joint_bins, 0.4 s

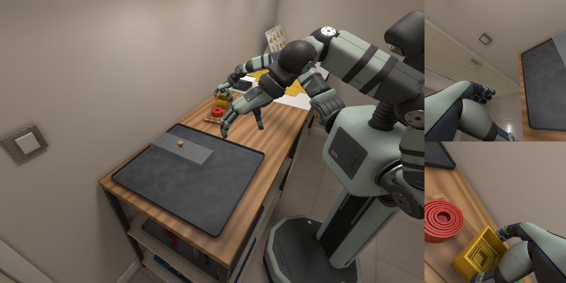R joints 158 47 -40 76 -3 -23 -30, 433 -670 933, 1 2 -100, 87 -48 0, 65, tips 12 1 105, 20 78 105, 6 78 105, -8 36 47. L joints 156 -1 55 62 73 -42 -30, 519 40 1224, 0 0 -100, -100 0 0, 81, tips 13 10 103, 18 -89 104, 3 -89 105, -11 -90 102. Torso joints 652. Base. Camera 662 479 1547, -11 -77 -63, -99 15 0

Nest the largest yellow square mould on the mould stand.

124 131 130 129 127 133 127 158 129 129 127 128 128 128 128 128 128 128 128 128 128 128 128 128 128 128 128 255 128 128 128 128 128 128 128 128 128 128 128 128 128 128 128 128
